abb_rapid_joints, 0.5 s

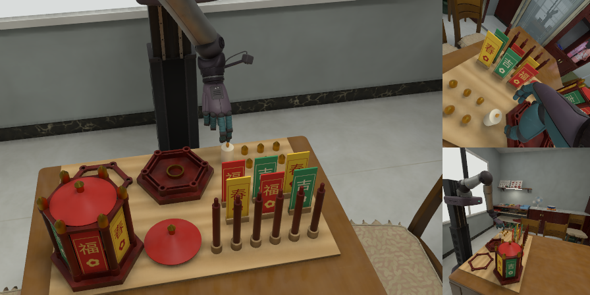R joints 15 80 27 121 18 -59 -33, 420 88 931, 0 0 -100, 100 -1 0, 57, tips 15 11 124, 24 83 126, 6 83 125, -10 41 66, -21 39 60. Torso joints 957. Base. Camera 1427 -115 1756, -74 15 -65, 19 98 0
MoveAbsJ [15.2,79.6,26.8,120.8,18.2,-58.7,-33.1], vmax, fine, tool0;
g_MoveTo 56.6;
Set_thumb [15.0,11.3,124.4];
Set_index [23.6,82.8,125.6];
Set_middle [6.0,83.0,125.3];
Set_ring [-9.9,40.6,66.0];
Set_little [-20.9,38.9,59.6];
Set_torso [956.7];
Set_base [0.0,0.0,0.0];

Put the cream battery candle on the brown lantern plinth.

MoveAbsJ [13.4,84.0,26.0,118.2,17.1,-60.8,-32.0], vmax, fine, tool0;
g_MoveTo 57.0;
Set_thumb [14.7,10.9,124.4];
Set_index [23.5,83.0,125.6];
Set_middle [5.9,83.2,125.4];
Set_ring [-10.0,40.7,65.5];
Set_little [-20.6,38.9,59.1];
